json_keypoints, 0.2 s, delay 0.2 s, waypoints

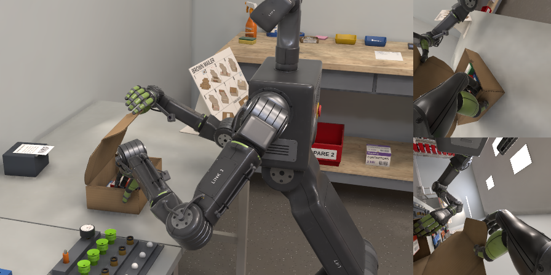R 503 -59 1086, 32 90 -29, -56 43 71, 37, tips 13 21 124, 21 72 125, 4 74 125, -13 75 122, -28 77 109. L 444 140 902, 39 1 -92, 0 100 1, 4, tips 15 -36 124, 20 -55 125, 4 -55 125, -13 -54 121, -28 -54 109. Base. Camera -168 1599 1704, 23 -90 -36, -97 -25 1
{"right": {"points": [464.4, -167.0, 1120.3, 518.8, -70.9, 1065.3, 486.9, -46.6, 1106.2], "thumb": [13.5, 20.7, 123.8], "index": [21.4, 72.5, 124.9], "middle": [4.0, 73.6, 125.5], "ring": [-12.5, 74.7, 122.1], "little": [-27.9, 76.7, 109.2]}, "left": {"points": [397.6, 138.8, 1012.4, 443.9, 151.9, 901.9, 443.9, 128.1, 901.6], "thumb": [15.2, -36.5, 123.9], "index": [19.9, -55.4, 125.0], "middle": [4.0, -55.1, 124.9], "ring": [-13.0, -54.0, 121.4], "little": [-28.3, -53.5, 109.1]}, "base": [0.0, 0.0, 0.000]}

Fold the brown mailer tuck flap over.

{"right": {"points": [455.8, -167.1, 1102.2, 513.3, -68.0, 1055.3, 471.6, -44.8, 1092.2], "thumb": [4.0, 18.0, 123.4], "index": [22.4, 73.1, 125.5], "middle": [4.0, 72.8, 124.8], "ring": [-12.6, 74.5, 122.0], "little": [-27.8, 76.5, 109.2]}, "left": {"points": [397.7, 138.8, 1006.1, 443.6, 150.4, 895.4, 443.7, 130.4, 895.1], "thumb": [16.4, -61.6, 112.9], "index": [19.7, -41.5, 119.1], "middle": [4.5, -48.3, 121.9], "ring": [-12.1, -49.1, 120.5], "little": [-27.8, -53.2, 108.7]}}
